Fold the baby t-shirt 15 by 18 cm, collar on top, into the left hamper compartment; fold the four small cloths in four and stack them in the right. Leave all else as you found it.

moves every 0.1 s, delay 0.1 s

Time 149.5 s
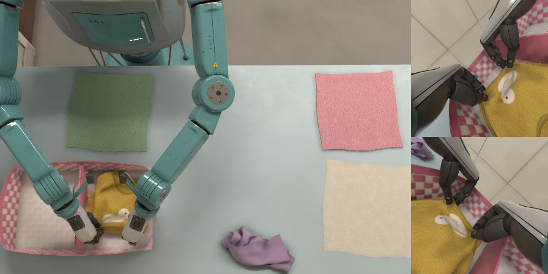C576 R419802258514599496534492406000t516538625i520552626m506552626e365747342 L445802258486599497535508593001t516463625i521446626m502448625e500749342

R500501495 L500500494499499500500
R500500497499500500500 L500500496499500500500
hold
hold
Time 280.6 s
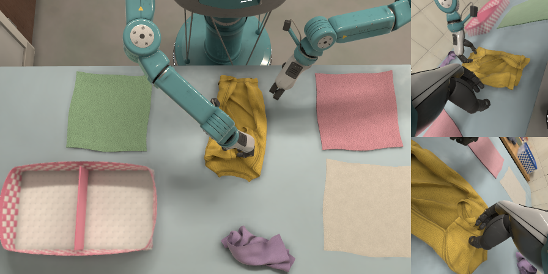C576 R517805317474596491596524486030t515524624i521569625m504569625e457735371 L551794366493599511548494587029t515476624i521431625m504431625e637743403

R500501500
hold
hold
R499501499499500500500t500505500i500495500m500495500
R499503497
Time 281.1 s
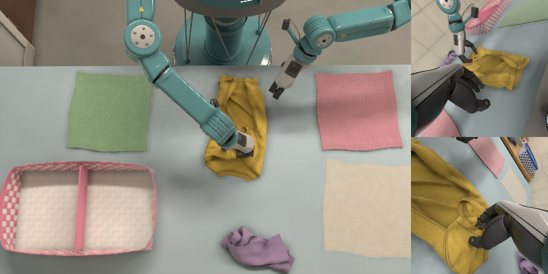C576 R517806317474596490596524486029t515524624i521569625m504569625e457736371 L551794366492599511547494588029t515476624i521431625m504431625e637744403

R498503498i500495500m500495500
Rt500504500i500495500m500495500
R498501500t500504500i500495500m500495500
Rt500504500i500495500m500495500
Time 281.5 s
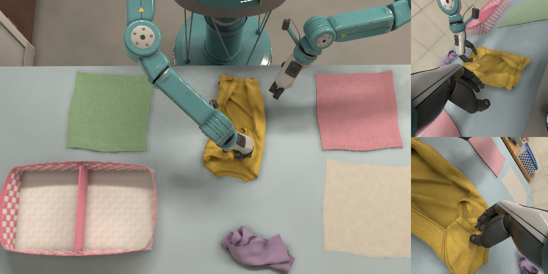C576 R516807316474596489596524486017t515530624i521562625m504562625e457736371 L551794366492599511547494588029t515476624i521431625m504431625e637744403

Rt500504500i500495500m500495500
Rt500504500i500495500m500495500
Rt500504500i500495500m500495500
Rt500505500i500495500m500495500
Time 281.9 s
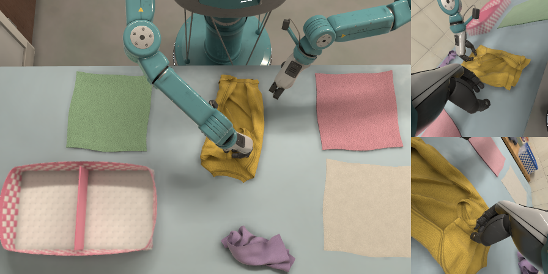C576 R516807316474596489596524486006t515535624i521556626m504556625e457736371 L551794366492599511547494588029t515476624i521431625m504431625e637744403

Rt500505500i500495500m500495500
Rt500505500i500494499m500495500
Rt500505500i500494499m500494500
Rt500507499
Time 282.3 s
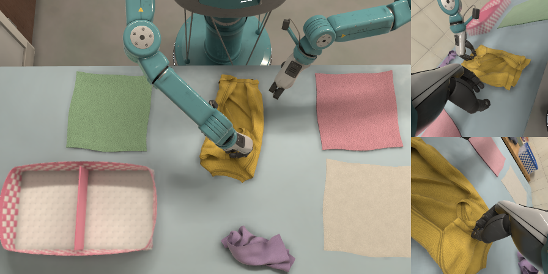C576 R516807316474596489596524486000t515538625i521552626m504551626e457736371 L551794366492599511547494588029t515476624i521431625m504431625e637744403

Rt500508499
Rt501511496i499493497m500497498
Rt502522491i498486494m501493496
Rt504533485i497479490m501489494
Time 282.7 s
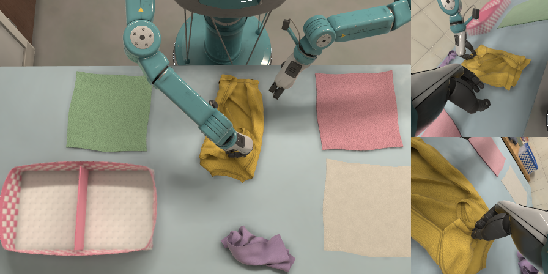C576 R516807316474596489596524486000t515539626i521550625m504548626e457736371 L551794366492599511547494588029t515476624i521431625m504431625e637744403

Rt505535483i497479490m501489494
hold
Rm499489493
hold
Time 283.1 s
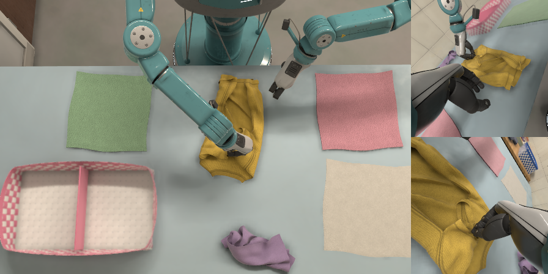C576 R516807316474596489596524486000t513544624i521543623m506546626e457736371 L551794366492599511547494588029t515476624i521431625m504431625e637744403

hold
R500497500e499495499
R501494500500501499500e498493499
R501492500500501498500
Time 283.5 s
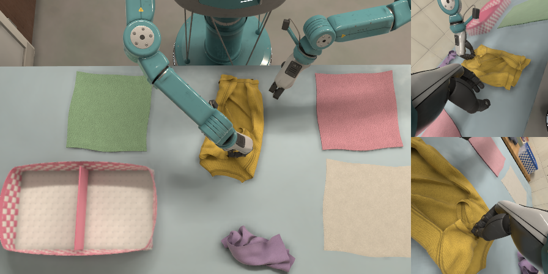C576 R516806316475596489596524486000t512545623i521544624m504548626e456735371 L551794366492599511547494588029t515476624i521431625m504431625e637744403

R502490500500501498500
R502491500
R501493500500501499500
hold
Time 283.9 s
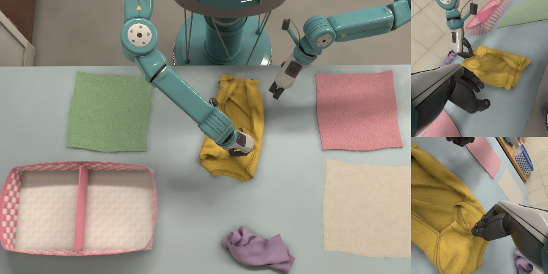C576 R517803316477597490596522485000t512545623i521544624m504548626e455733370 L551794366492599511547494588029t515476624i521431625m504431625e637744403

R500499500t503497501i500506502m500503499
hold
hold
Rt503509497i500495498m500497498
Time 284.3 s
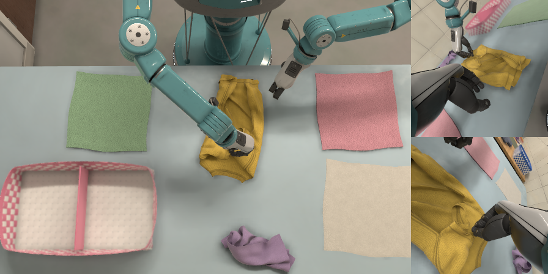C576 R517802316477597490596521484000t513544624i521549625m504551626e455733370 L551794366492599511547494588029t515476624i521431625m504431625e637744403

Rt502506498i500497499m500498499
Rt502501499i501500500m499499500
Rt501499500m499500500
Ri500501500
Rt501501500
Rt501501499
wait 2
R500499499500502499500t501498500i501501500m500501500
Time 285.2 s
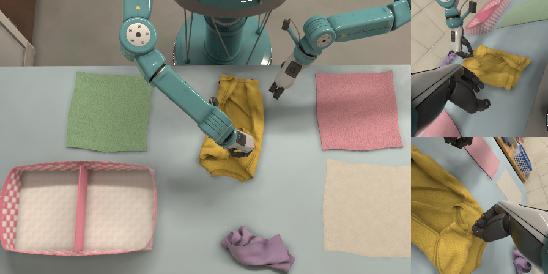C576 R517802316477597490596521484000t513544623i522550625m503551626e455733370 L551794366492599511547494588029t515476624i521431625m504431625e637744403

R499498499500505498500t501491501i501509501m499508500
R498496498500509497500t501482501i501516502m500514501
R497495497501513495500t501482501i501517500m501516500
R496494497501516494500i499511500
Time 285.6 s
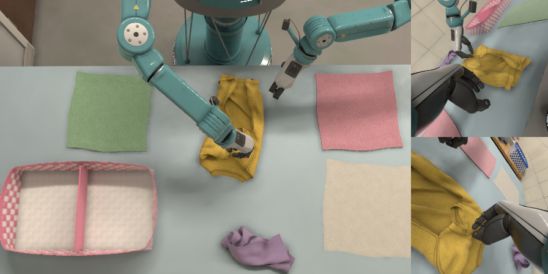C576 R516801316480598492595518475014t514533624i523562627m503561626e452732370 L551794366492599511547494588029t515476624i521431625m504431625e637744403

R495494496501517494500
R496496497501517494500i498502500e488492500
R496498497501517494500e490492500
R496499497500516494500t501500500i499500499
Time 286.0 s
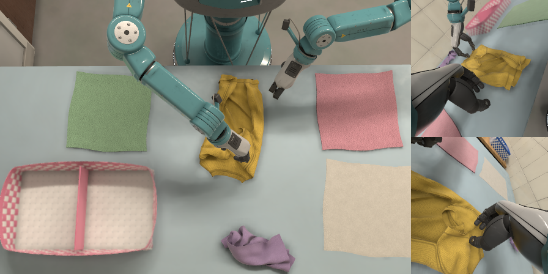C576 R515799315486599497589511455030t514524624i522569626m504569626e448730371 L551794366492599511547494588029t515476624i521431625m504431625e637744403

R495500497499516494500t501501501i499499500m500499500
R495502497499517494500i500499500
R495503497499518494500
R495504497498518494500
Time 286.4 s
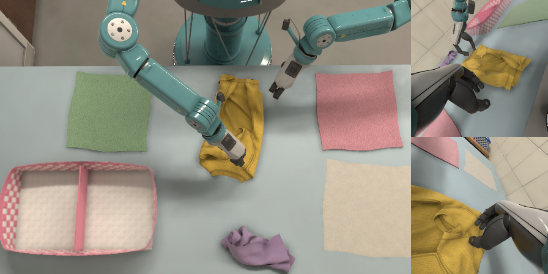C576 R513800313495600499573502432029t515525625i521568626m504568626e442727371 L551794366492599511547494588029t515476624i521431625m504431625e637744403

R496504497498517495500
R496505498498514496500
R497506499499511496500
R498506500499508497500e499504500
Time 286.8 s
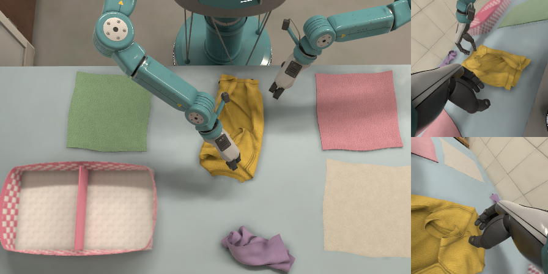C576 R512801312502600496556495417028t515525625i521568626m504568626e440729372 L551794366492599511547494588029t515476624i521431625m504431625e637744403

R499507500499505499500
R499509501499504500500
R499511501499504500500
R499509501
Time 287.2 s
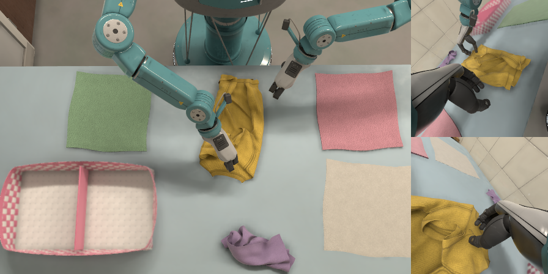C576 R511804312503600494550494413028t515525625i521568626m504568626e440730372 L551794366492599511547494588029t515476624i521431625m504431625e637744403

R500506500500501500500
R500503500500501500500
hold
hold
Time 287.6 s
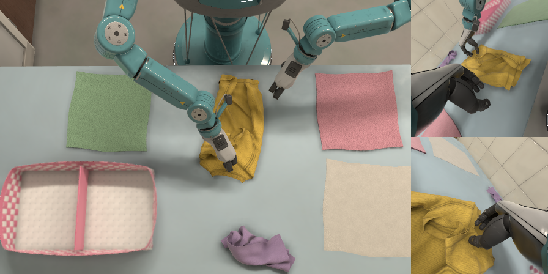C576 R511807312503600494547493412028t515525625i521568626m504568626e440733372 L551794366492599511547494588029t515476624i521431625m504431625e637744403

hold
R500501500
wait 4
R500501500
hold
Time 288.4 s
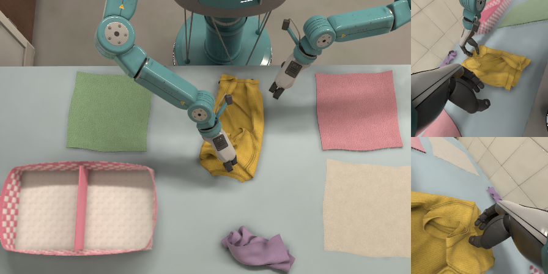C576 R511807312503600494547493412028t515525625i521568626m504568626e440733372 L551794366492599511547494588029t515476624i521431625m504431625e637744403

hold
hold
Rt500506500i500493500m500494500
R500501500502500501500
R500501500503500501500t500506500i500493500m500494500
